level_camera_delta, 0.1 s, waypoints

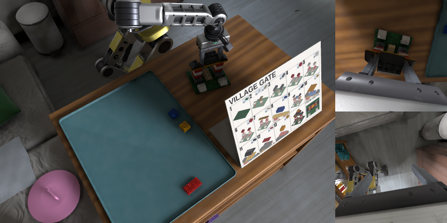R -697 848 1262, 0 100 0, -56 0 83, 110. L 137 825 728, 1 100 -1, -95 0 -31, 63. Base. Camera 1735, -4 86 51, 100 4 0

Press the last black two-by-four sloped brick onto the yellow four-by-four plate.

R500500500 L500494500501499500510 B500500500
